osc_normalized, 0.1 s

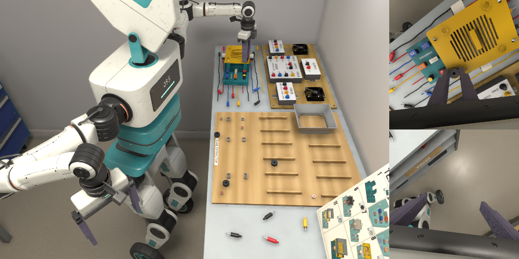R 219 -470 229, 0 0 -100, -40 -92 0, 128. L 244 637 103, 0 0 -100, 9 100 0, 23. Base. Camera 640 -770 993, -33 64 -69, 91 41 -6

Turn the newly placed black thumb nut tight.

[0.000, 0.000, 0.000, 0.000, 0.000, 0.000, -1.00, 0.000, 0.000, 0.000, 0.000, -0.001, -0.339, 0.72, 0.000, 0.000, 0.000]
